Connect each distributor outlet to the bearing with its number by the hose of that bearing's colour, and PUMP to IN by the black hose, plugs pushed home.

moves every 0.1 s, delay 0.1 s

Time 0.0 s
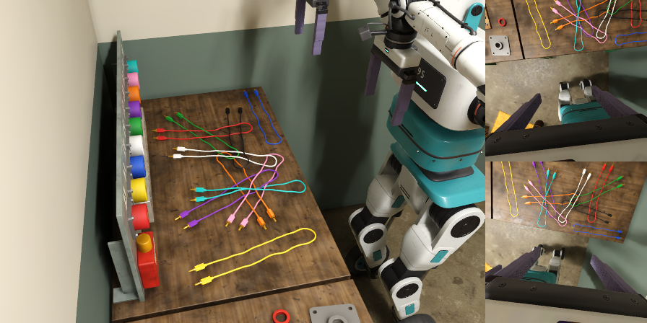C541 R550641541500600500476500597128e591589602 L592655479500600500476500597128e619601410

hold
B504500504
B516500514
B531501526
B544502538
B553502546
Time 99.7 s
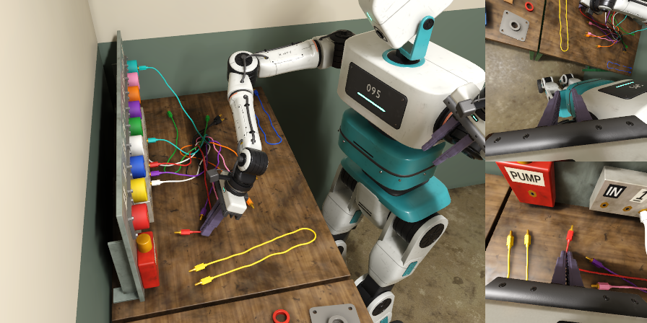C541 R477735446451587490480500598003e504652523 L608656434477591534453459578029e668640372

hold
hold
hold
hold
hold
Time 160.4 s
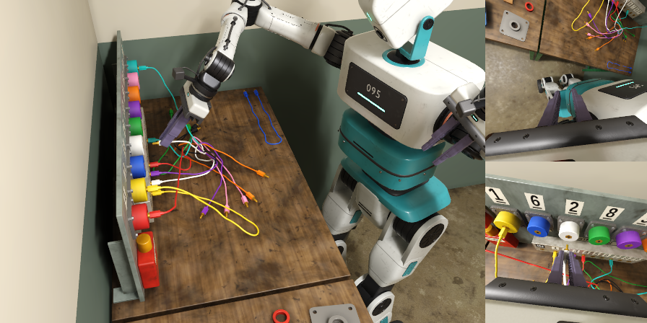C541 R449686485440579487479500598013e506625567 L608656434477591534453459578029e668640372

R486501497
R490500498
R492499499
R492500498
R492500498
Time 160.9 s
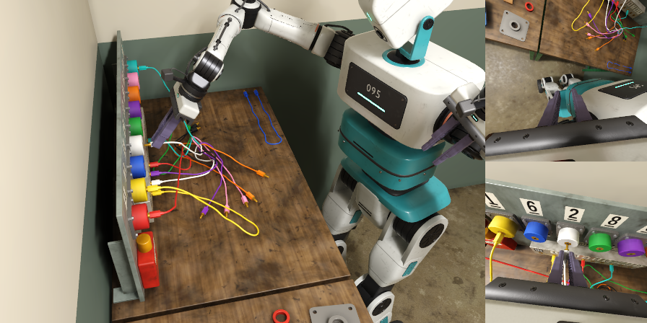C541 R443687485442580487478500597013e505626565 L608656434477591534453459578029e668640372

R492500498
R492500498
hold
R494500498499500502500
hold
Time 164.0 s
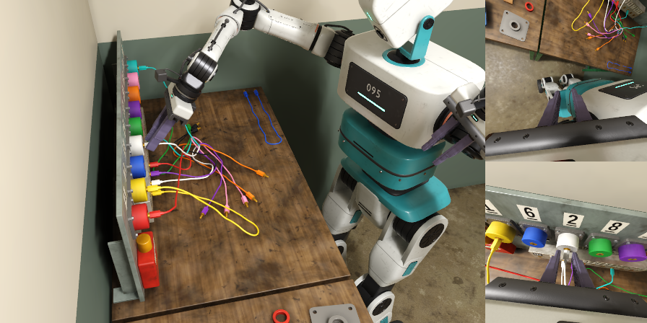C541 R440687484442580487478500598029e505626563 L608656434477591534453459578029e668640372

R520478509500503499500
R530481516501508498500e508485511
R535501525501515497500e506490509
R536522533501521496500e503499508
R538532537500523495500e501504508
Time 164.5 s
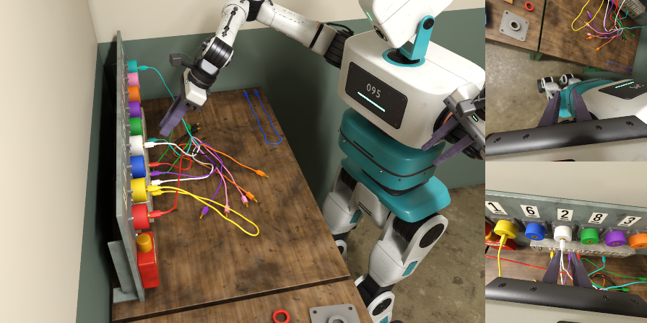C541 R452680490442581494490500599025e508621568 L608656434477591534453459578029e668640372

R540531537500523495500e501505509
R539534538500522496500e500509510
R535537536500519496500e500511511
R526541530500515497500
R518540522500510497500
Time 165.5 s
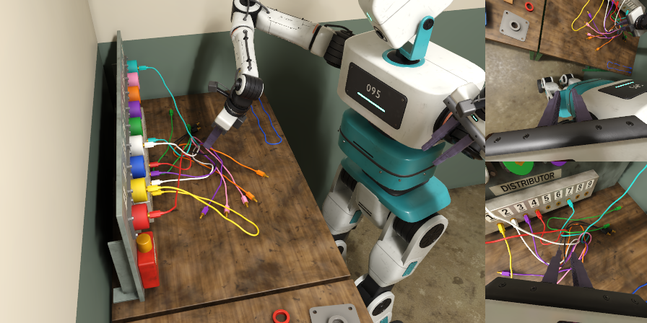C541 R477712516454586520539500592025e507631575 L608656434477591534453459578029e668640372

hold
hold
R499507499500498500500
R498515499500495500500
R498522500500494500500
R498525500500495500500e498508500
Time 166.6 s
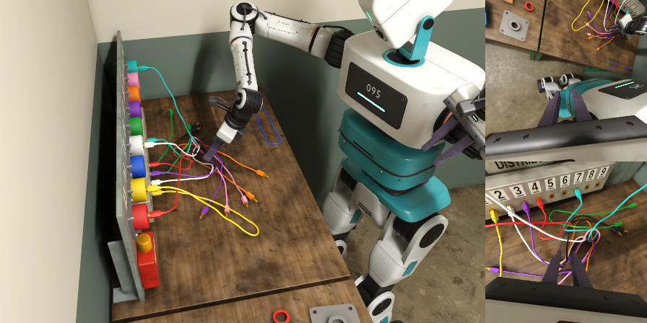C541 R476724516452586516531500595025e506636574 L608656434477591534453459578029e668640372

R500500500500499500476
hold
hold
hold
hold
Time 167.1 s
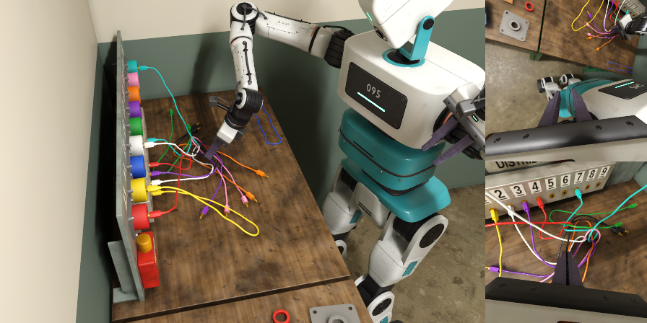C541 R476724516452586516531500595002e506636574 L608656434477591534453459578029e668640372

hold
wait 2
R505495497499499498500
R511490495498497496500
R519482491498493493500
R525476488498491491500
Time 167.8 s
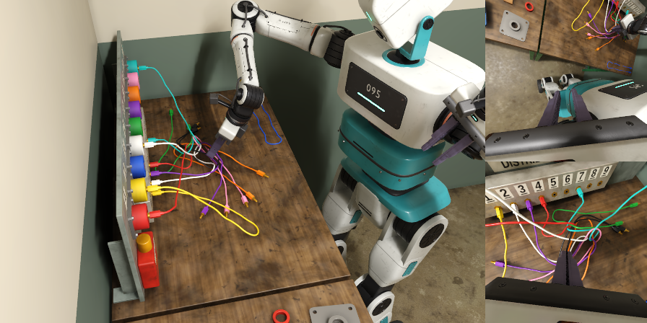C541 R481720514456589511525500597002e507635577 L608656434477591534453459578029e668640372

R528473488499490491500
R528472489499489491500e506487506
R527472489499489492500e506485505
R526471489499489492500
R526470489500488493500
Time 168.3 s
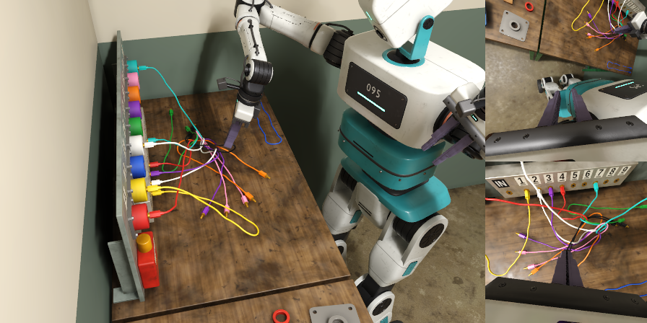C541 R494706508468595502508500600002e510629580 L608656434477591534453459578029e668640372

R526470490500488493500
R525471491501488494500
R522473492501489495500
R516479494500492496500
R510487496500495498500
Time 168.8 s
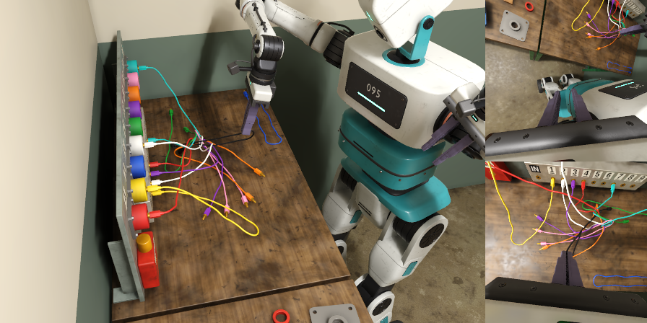C541 R506691503478597497486500599002e512623580 L608656434477591534453459578029e668640372

R505493498500497499500
hold
hold
hold
hold
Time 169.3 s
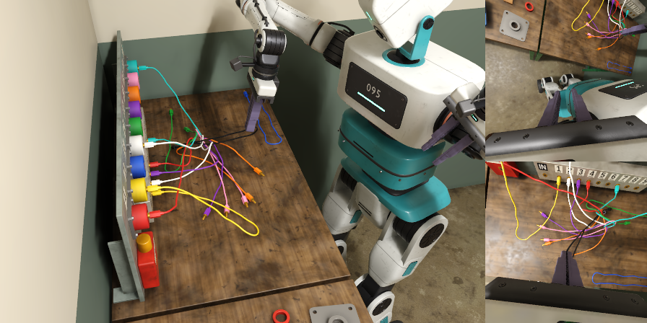C541 R508688503479598496482500598002e512621579 L608656434477591534453459578029e668640372

hold
hold
R503496499500499500500
R506491497500497500500
R510485494500495500500e503489496
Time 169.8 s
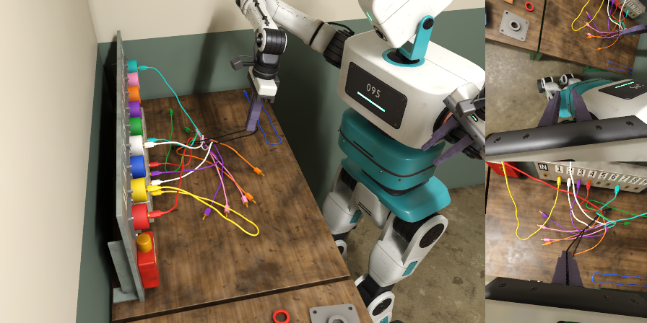C541 R509687502479598496481500598002e512621579 L608656434477591534453459578029e668640372

R513480492500493500500
R514478491500491501500
R514477492499491501500
R514478492499491501500
R513479492499492501500
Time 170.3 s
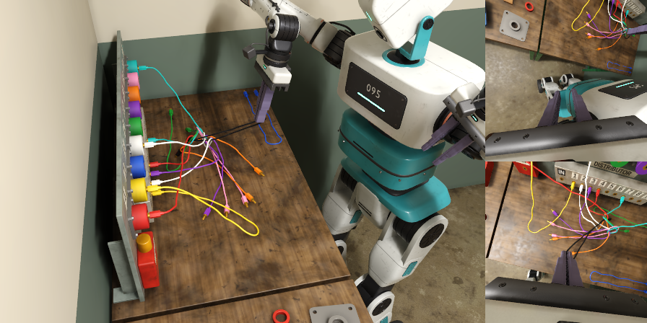C541 R516676498478597493468500595002e514615577 L608656434477591534453459578029e668640372

R510484494500494501500
R507489496500496500500
R503495498500497500500
R501498499
hold
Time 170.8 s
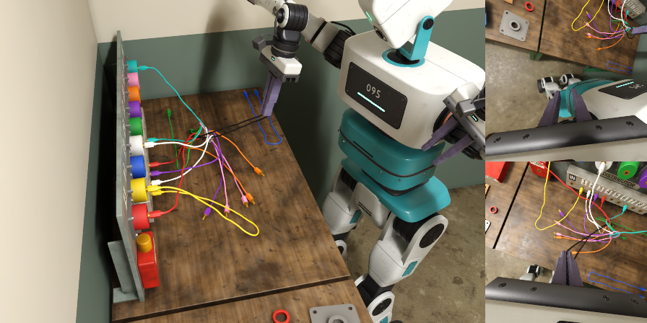C541 R519671496478597491459499591002e515612574 L608656434477591534453459578029e668640372

hold
hold
hold
hold
R503497499499499500500
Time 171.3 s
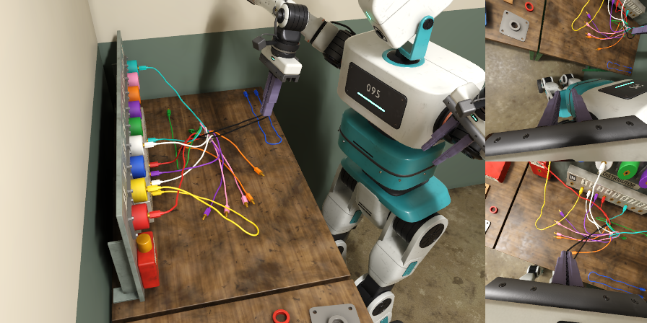C541 R519671496478597491459499591002e515612574 L608656434477591534453459578029e668640372

R505494497499496501500
R507489495498493502500
R509486493498491503500
R511484492497490504500e506491500
R511484492497490505500
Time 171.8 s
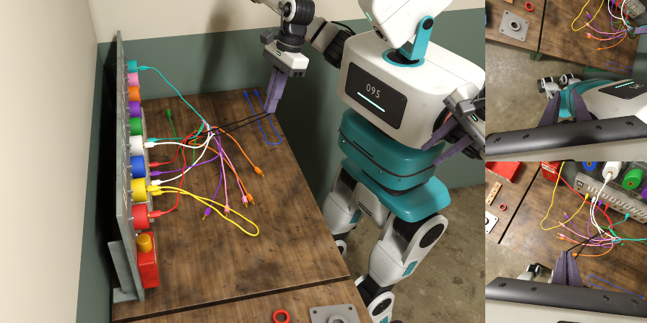C541 R522666494475596486450500587002e515611574 L608656434477591534453459578029e668640372

R511484492497490504500
R509485492497490504500
R507488493497492503500
R505492496498495502500
R503495498
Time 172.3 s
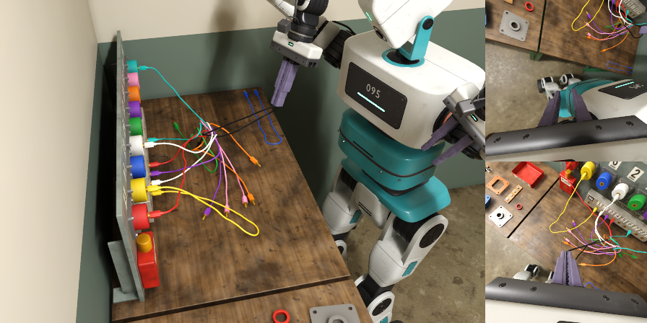C541 R526659490471593477437500577002e517607574 L608656434477591534453459578029e668640372

hold
hold
hold
hold
hold
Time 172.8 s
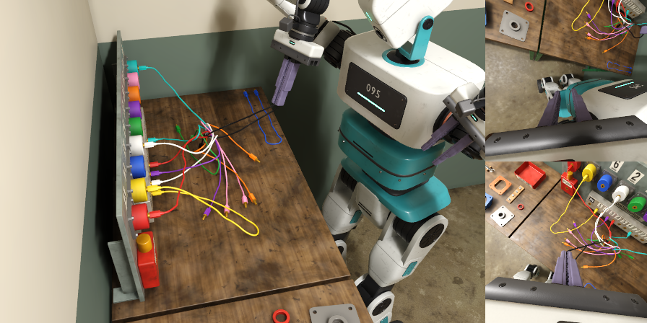C541 R526659490471593477436499577002e518607575 L608656434477591534453459578029e668640372

R501499499
hold
hold
hold
hold
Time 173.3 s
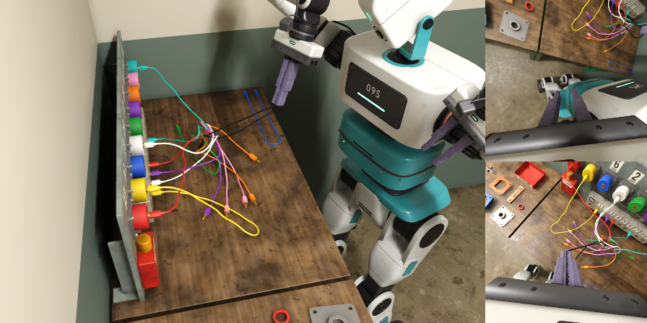C541 R526659490471593477436500577002e518607574 L608656434477591534453459578029e668640372

hold
hold
R501495498498497501500
R502489496497494503500
R503483494495490505500
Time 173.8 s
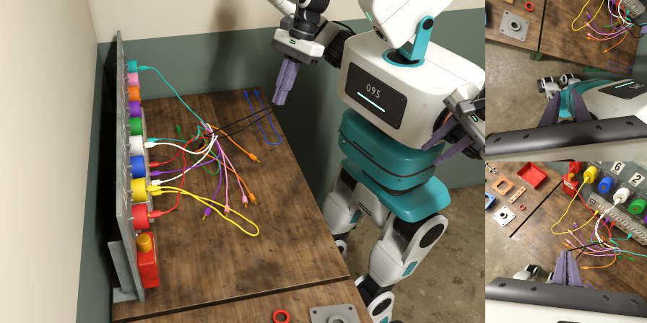C541 R526657490471592475434500575002e518607575 L608656434477591534453459578029e668640372

R504477492493487506500
R505474491491485507500
R505474491490485507500
R504474491490485507500e504509518
R504475492490485506500e504511519
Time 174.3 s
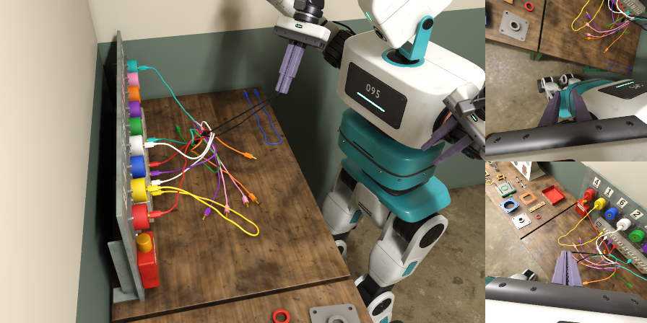C541 R528646486469584456418500557002e519610581 L608656434477591534453459578029e668640372

R505479493491488504500
R505484494493492503500
hold
R506492497497497500500
hold
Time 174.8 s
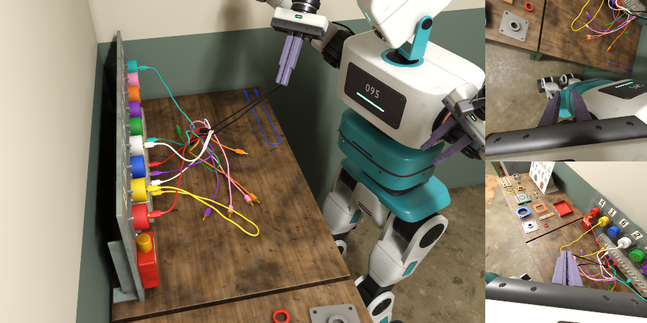C541 R527640484471578444411499545002e520613586 L607656434477591534453460578029e668640372

hold
hold
hold
hold
R503498497
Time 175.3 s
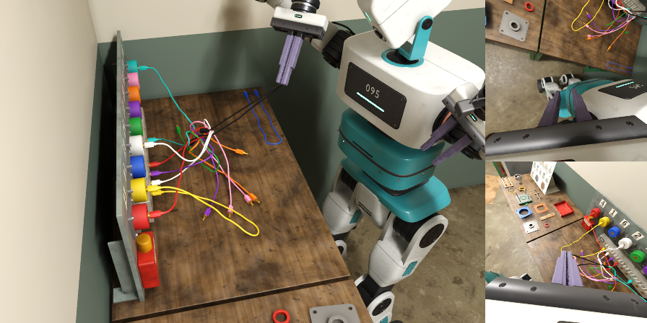C541 R528640484471578444411499545002e520614586 L607656434477591534453460578029e668640372

R501503495497498500500
R498508490
R495512484497497500500
R495511478498497500500
R497508475499498500500
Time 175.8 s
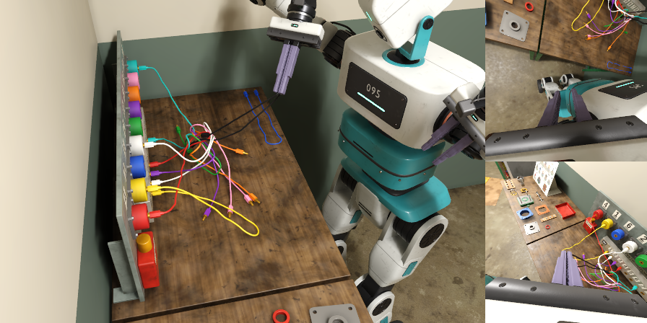C541 R526645479473576441409500542002e518616586 L608656434477591534453459578029e668640372

R498508473500498500500
R499507473e494492478
R501505473499498500500e495491478
R503503474499497500500
R504501474500497500500
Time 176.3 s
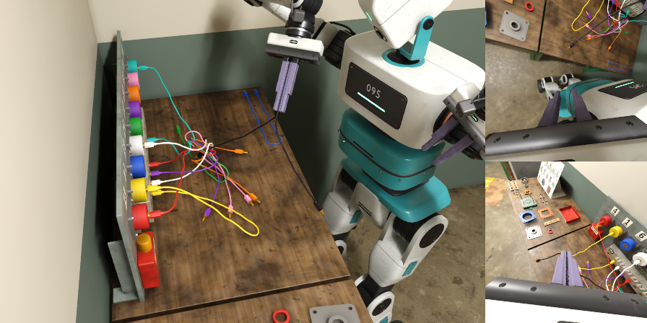C541 R525648464476576439408501538002e514613574 L608656434477591534453459578029e668640372

R505499476500498500500
R505498482499498500500
R504498490
R503498496
R501498499
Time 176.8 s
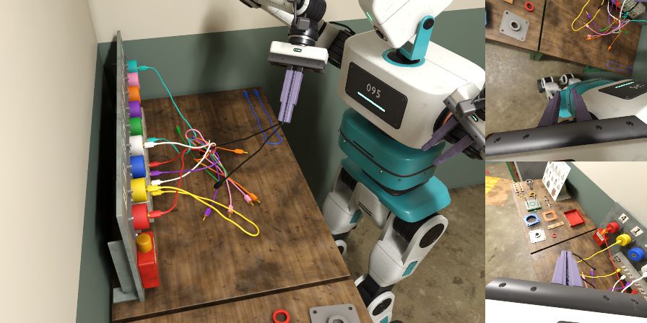C541 R527648455478576438406501535002e512610564 L608656434477591534453459578029e668640372

hold
hold
hold
hold
hold
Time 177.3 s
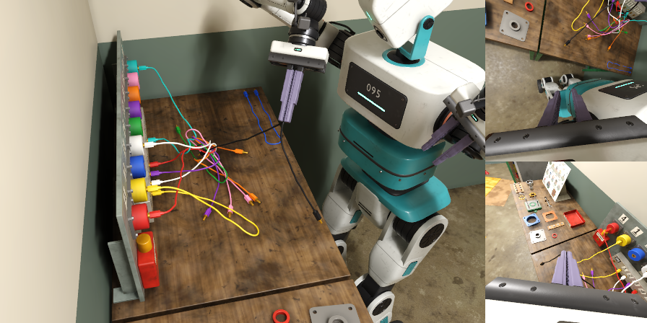C541 R527648455478576438406501535002e512610564 L608656434477591534453459578029e668640372

hold
hold
hold
hold
hold
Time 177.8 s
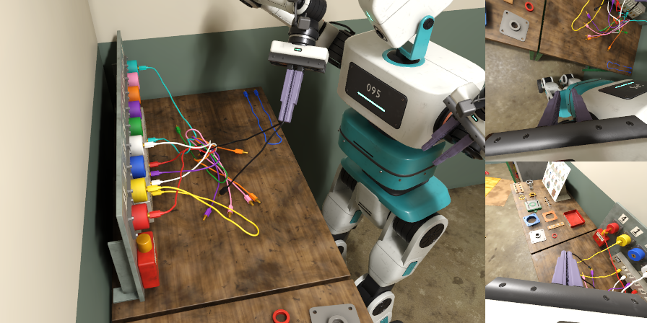C541 R527648455478576438406501535002e512610564 L608656434477591534453459578029e668640372

hold
hold
hold
hold
hold
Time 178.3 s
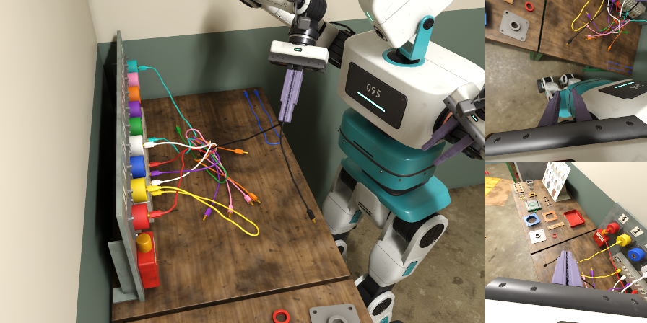C541 R527648455478576438406501535002e512610564 L608656434477591534453459578029e668640372

hold
hold
hold
hold
hold
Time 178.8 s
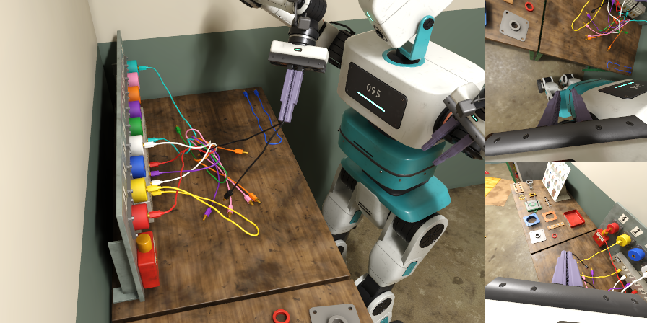C541 R527648455478576438406501535002e512610564 L608656434477591534453459578029e668640372

hold
hold
hold
hold
hold
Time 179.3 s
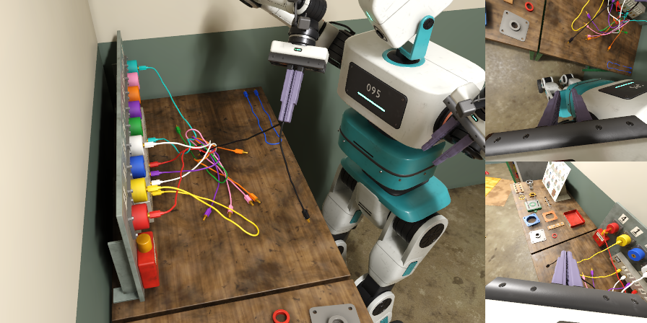C541 R527648455478576438406501535002e512610564 L608656434477591534453459578029e668640372

hold
hold
hold
hold
hold
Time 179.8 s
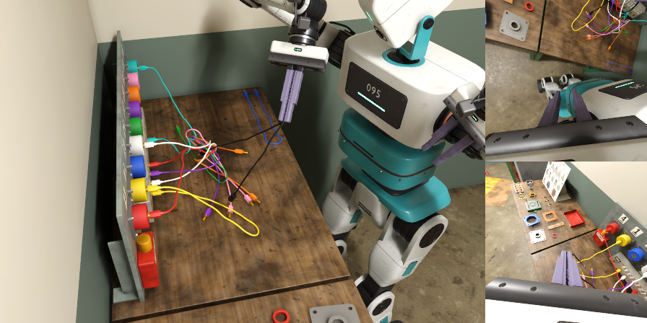C541 R527648455478576438406501535002e512610564 L608656434477591534453459578029e668640372

hold
hold
hold
hold
hold
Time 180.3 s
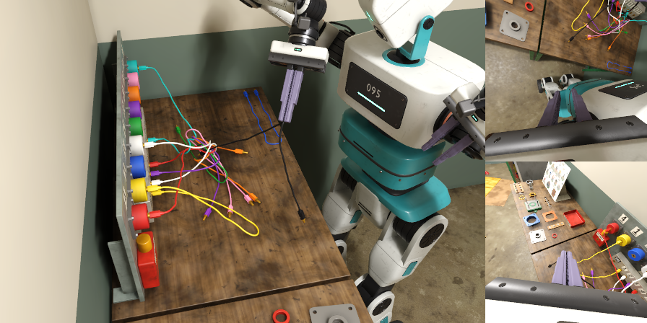C541 R527648455478576438406501535002e512610564 L608656434477591534453459578029e668640372

hold
hold
hold
hold
hold
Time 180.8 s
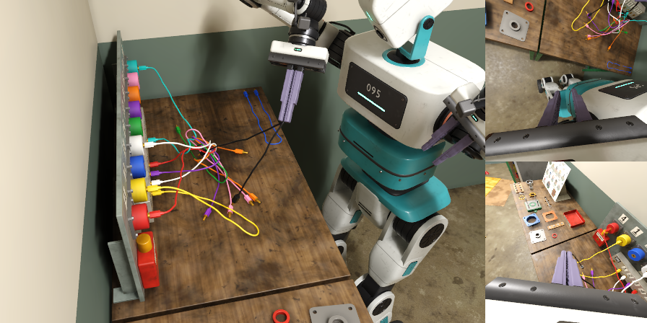C541 R527648455478576438406501535002e512610564 L608656434477591534453459578029e668640372

hold
hold
hold
hold
hold
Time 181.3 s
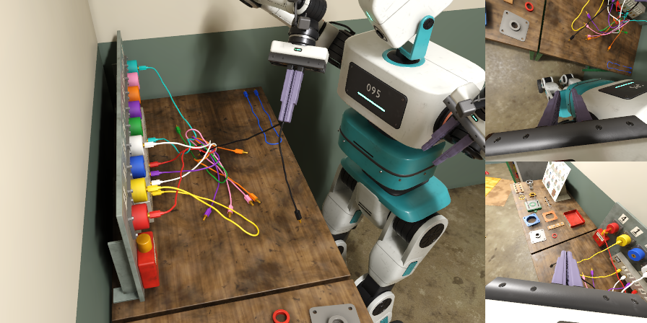C541 R527648455478576438406501535002e512610564 L608656434477591534453459578029e668640372

hold
hold
hold
hold
hold
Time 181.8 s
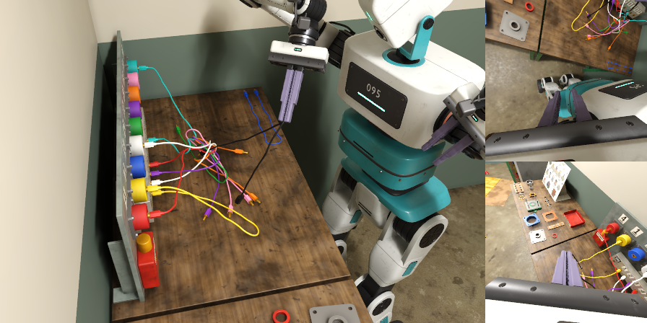C541 R527648455478576438406501535002e512610564 L608656434477591534453459578029e668640372

hold
hold
hold
hold
hold
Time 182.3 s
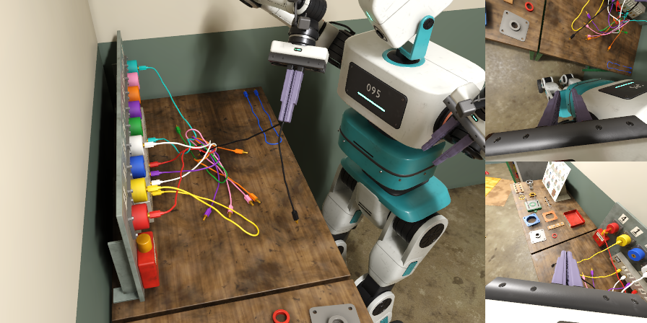C541 R527648455478576438406501535002e512610564 L608656434477591534453459578029e668640372

hold
hold
hold
hold
R502498497500499501500
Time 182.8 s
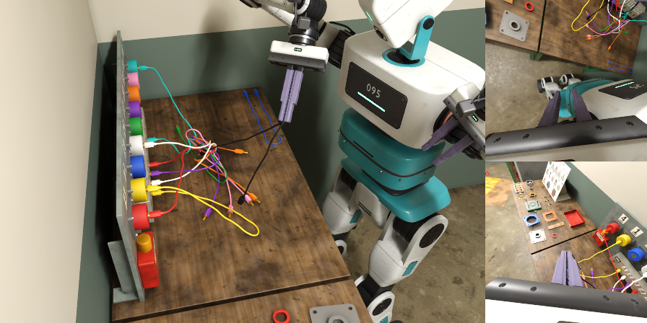C541 R527648455478576438406501535002e512610564 L608656434477591534453459578029e668640372

R503495493
R505491488499499501500
R507489485498498501500
R507488483498498501500
R507487482497498501500e504491487
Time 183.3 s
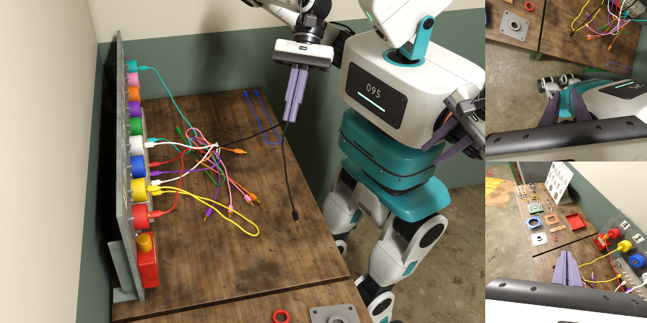C541 R530644449478574437406500533002e512608559 L608656434477591534453459578029e668640372

R507488482497498501500e504492488
R506489483497498501500e503495489
R505491487497498501500
R504494492
R503497496
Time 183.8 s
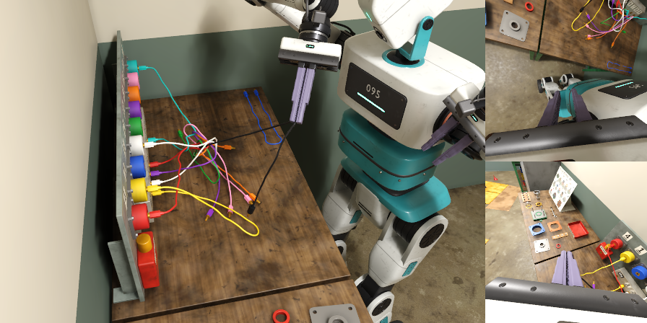C541 R532639441478571433405499530002e514604553 L608656434477591534453459578029e668640372

R502498498499499500500
hold
hold
hold
hold
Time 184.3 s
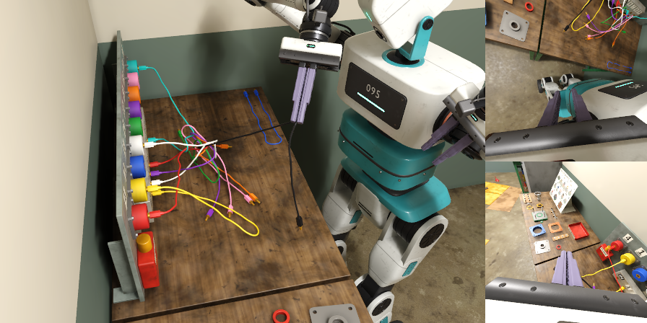C541 R532638441479571433404499529002e514604552 L608656434477591534453459578029e668640372

hold
hold
hold
hold
hold
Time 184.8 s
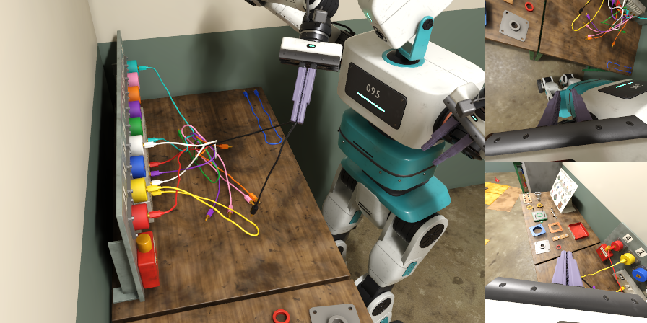C541 R532638441479571433404499529002e514604552 L608656434477591534453459578029e668640372

hold
hold
hold
hold
hold
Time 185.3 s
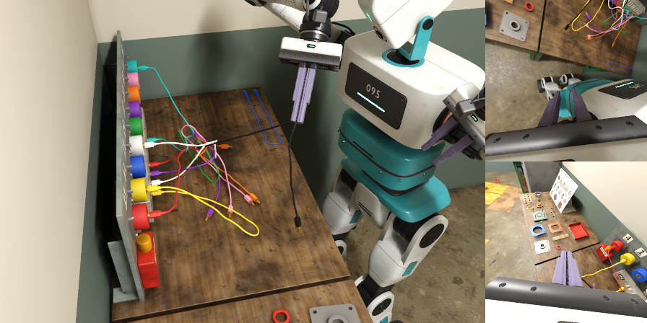C541 R532638441479571433404499529002e514604552 L608656434477591534453459578029e668640372

hold
R498503501
R494507500
R489509494500499499500
R487509486500498499500
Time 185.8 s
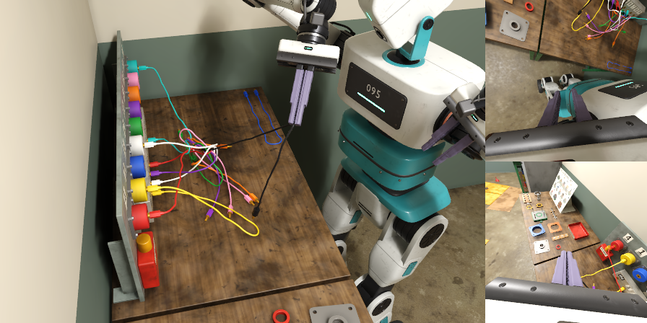C541 R531640440479571432404499529002e513605553 L608656434477591534453459578029e668640372

R489505478500498500500
R493500474500497501500
R496494473499497500500
R498492475499497500500
R500493482e504496485
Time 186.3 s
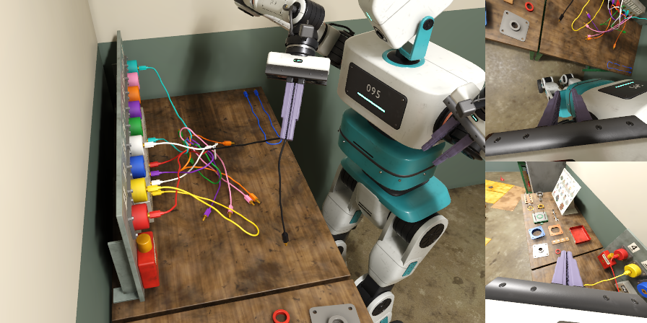C541 R526641428483571432403500524002e511608544 L608656434477591534453459578029e668640372

R501494488499499500500e503496492
hold
hold
hold
R500500500
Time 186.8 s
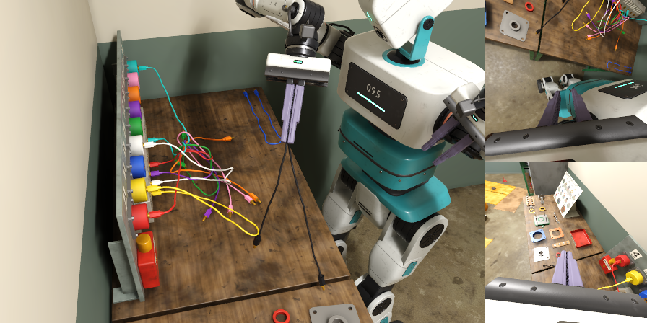C541 R526639424484571431403500523002e512607540 L608656434477591534453459578029e668640372

hold
hold
hold
hold
hold
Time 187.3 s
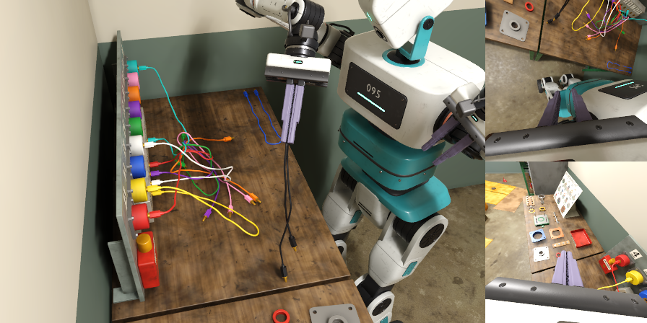C541 R526639424484571431403500523002e512607540 L608656434477591534453459578029e668640372

hold
hold
hold
hold
hold
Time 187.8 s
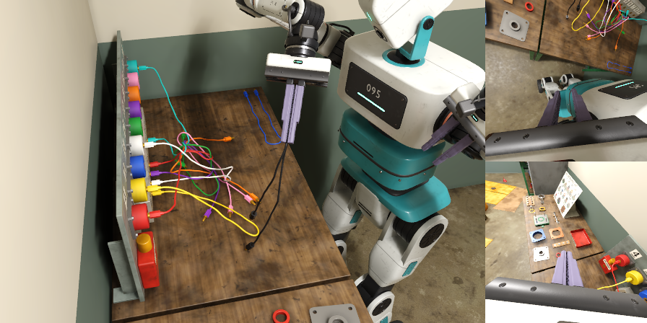C541 R526639424484571431403500523002e512607540 L608656434477591534453459578029e668640372

hold
hold
hold
R496501494499499500500
R491503486498498501500
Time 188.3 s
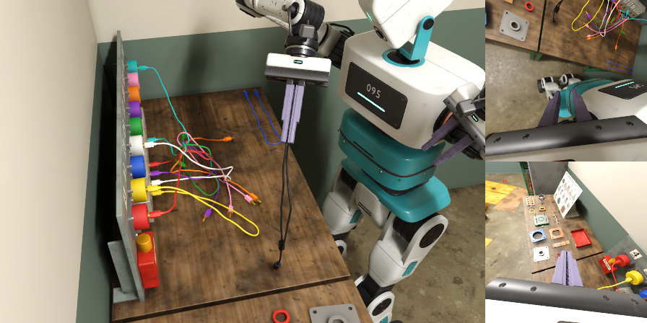C541 R526639424484571431403500522002e512607540 L608656434477591534453459578029e668640372

R484509475497497501500
R479518470497496501500
R484532478498499500500
R493545492500502500500e494514495
R502550505503505500500e497507499
